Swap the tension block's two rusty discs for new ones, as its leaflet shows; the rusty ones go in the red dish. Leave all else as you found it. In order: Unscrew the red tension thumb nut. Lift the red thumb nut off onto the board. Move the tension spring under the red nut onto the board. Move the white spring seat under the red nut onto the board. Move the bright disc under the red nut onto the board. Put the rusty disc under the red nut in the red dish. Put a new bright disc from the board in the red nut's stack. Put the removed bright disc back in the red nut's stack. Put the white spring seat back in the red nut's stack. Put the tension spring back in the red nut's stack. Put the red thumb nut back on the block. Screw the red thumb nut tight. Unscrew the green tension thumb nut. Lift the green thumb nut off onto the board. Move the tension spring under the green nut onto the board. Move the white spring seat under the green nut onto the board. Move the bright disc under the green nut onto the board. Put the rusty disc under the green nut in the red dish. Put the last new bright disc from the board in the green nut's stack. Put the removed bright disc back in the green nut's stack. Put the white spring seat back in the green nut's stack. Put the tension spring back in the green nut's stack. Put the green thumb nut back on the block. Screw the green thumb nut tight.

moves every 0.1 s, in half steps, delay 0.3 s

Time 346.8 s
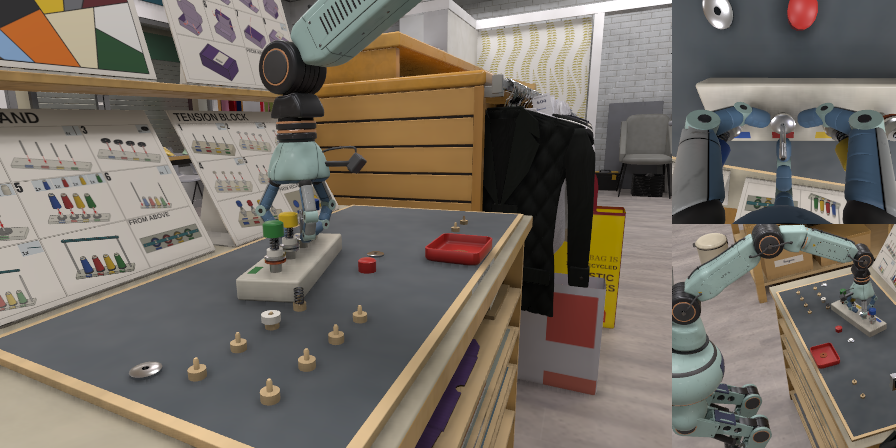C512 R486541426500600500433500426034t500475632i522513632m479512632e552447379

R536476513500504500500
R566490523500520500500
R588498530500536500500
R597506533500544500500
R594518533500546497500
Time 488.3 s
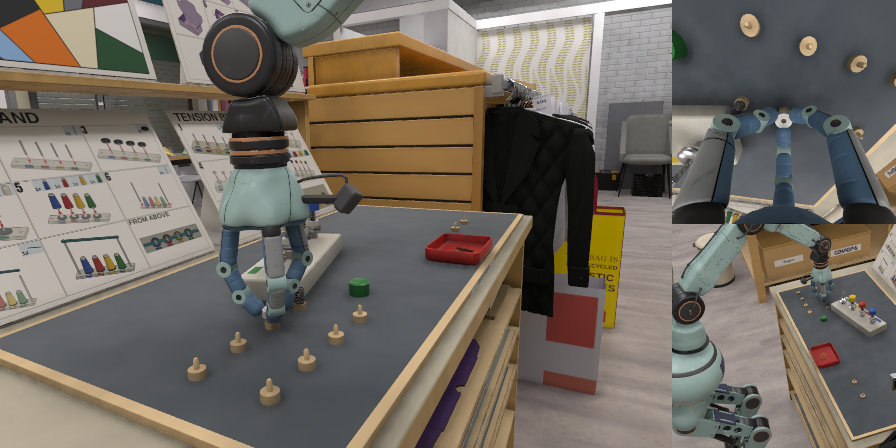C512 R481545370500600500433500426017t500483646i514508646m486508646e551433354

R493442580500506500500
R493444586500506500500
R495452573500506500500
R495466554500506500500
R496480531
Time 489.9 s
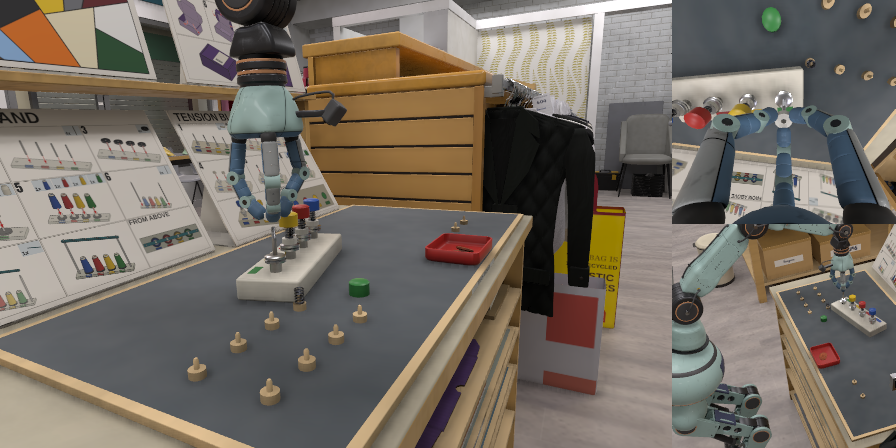C512 R479526397501600500426501433017t500483646i514508646m486508646e554434363

R500534500
R500534500
R500528500t500502499i496498498m504499498
R500516500t500501500i499499500m501500500
Rt500499500i501501500m499501500
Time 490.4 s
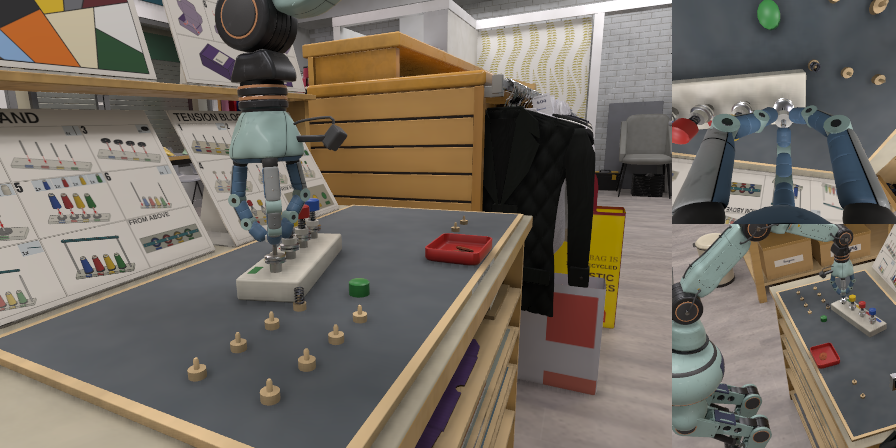C512 R479533397501600500426501433017t500483646i514508646m486508646e552436364

Rt500497500i503502500m497502500
hold
hold
Ri502501500m498501500
Rt500499500
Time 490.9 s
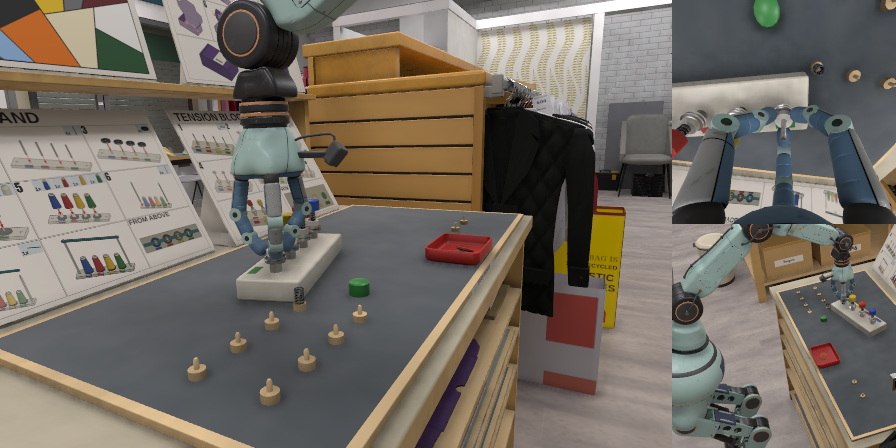C512 R479537397500600500426501433020t500481646i515509646m484509646e551437364

hold
Ri501501500
hold
R500498500
R500484500
R500468500
R500456500
R501450499t500503500i497498500m503498500
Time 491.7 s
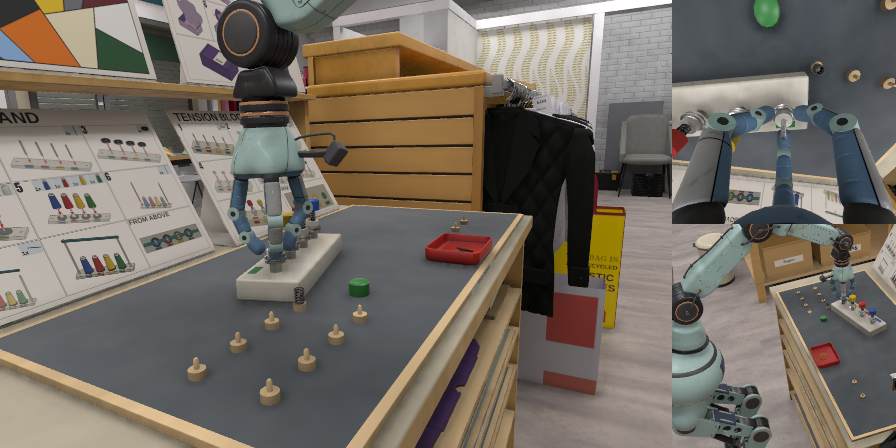C512 R479536397501600500426501433026t500479646i518511646m482511646e551437364

R507462488t500502500i496498499m504498499
R515480475t500503500i497498500m503498500
R525508460500496500500i497498499m503498499
R531532452500494500500t500501501i500500501m500500501
R528554454500492500500t500502499i497498499m503498499
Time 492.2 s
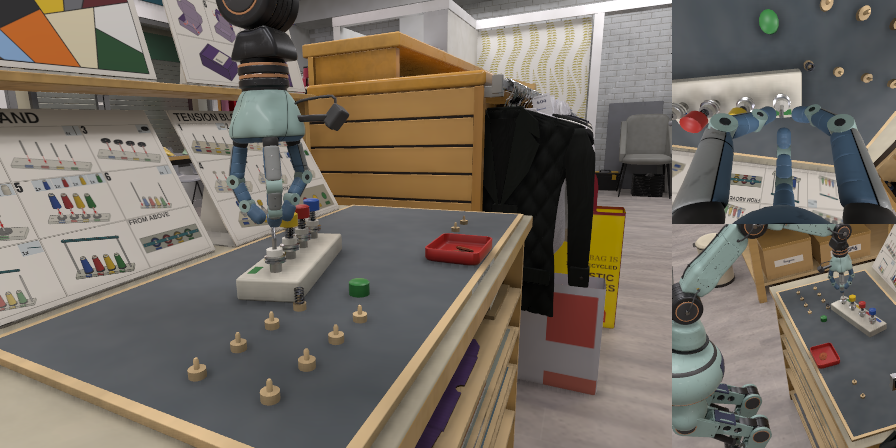C512 R480526395500600500426500433021t500481646i516509646m484509646e554433363

R522564463500492500500t500499500i501500500m500500501
R518552475500492500500t500500501i501500500m499501500
R510534485500494500500t500499501
R504518493500496500500
hold
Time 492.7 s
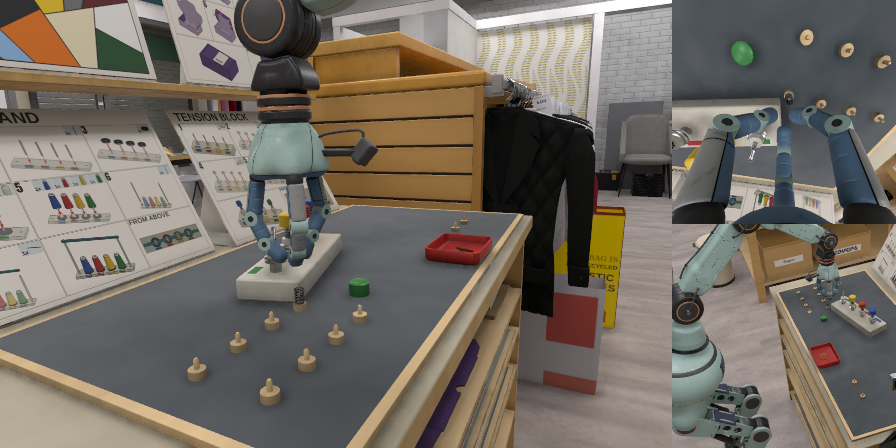C512 R487537384500600501431501428017t500483646i514508646m486508646e556428358

R500500500
hold
R500500500
R499508499
R499516499497500500500
R500520500
R500520500t500505500i497499501m504498501
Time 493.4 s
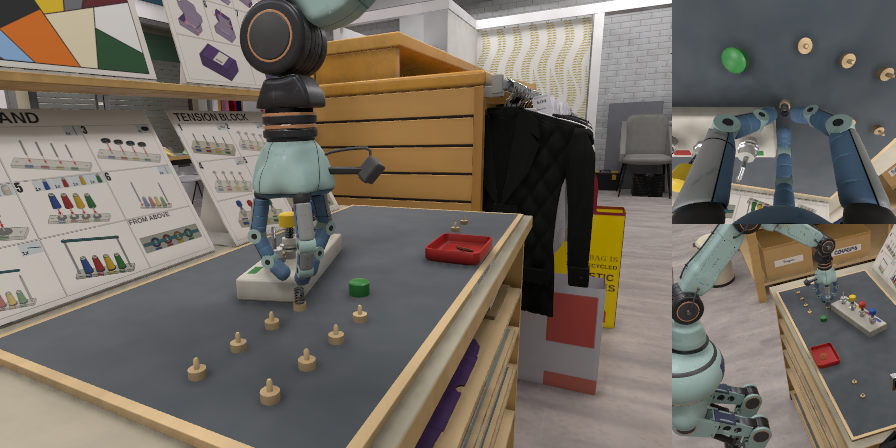C512 R488541383500600501432501426019t500482647i515508646m485509646e556429358

R500520500
R500518500t500505500i496498500m504497500
R500510500t500505500i495497500m505497500
Rt500505500i495497500m505497500
Rt500502498i497498498m503498498
